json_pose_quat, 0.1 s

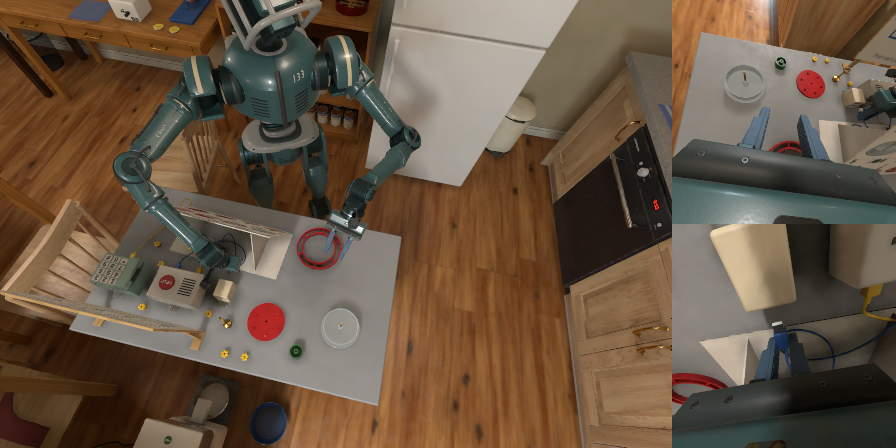R 451 -283 58, -21 10 -97, -47 -88 1, 15. L 567 50 227, 49 -52 -70, -65 -75 10, 40. Base. Camera 951 -93 1151, -45 17 -88, 28 96 4
{"right": {"position": [0.451, -0.283, 0.058], "rotation": [0.021, -0.963, 0.242, 0.112], "gripper": 0.015}, "left": {"position": [0.567, 0.050, 0.227], "rotation": [0.179, 0.871, -0.301, 0.345], "gripper": 0.040}, "base": [0.000, 0.000, 0.000]}

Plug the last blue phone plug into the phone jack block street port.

{"right": {"position": [0.451, -0.283, 0.045], "rotation": [0.022, -0.964, 0.242, 0.110], "gripper": 0.000}, "left": {"position": [0.567, 0.059, 0.217], "rotation": [0.136, 0.868, -0.319, 0.354]}}
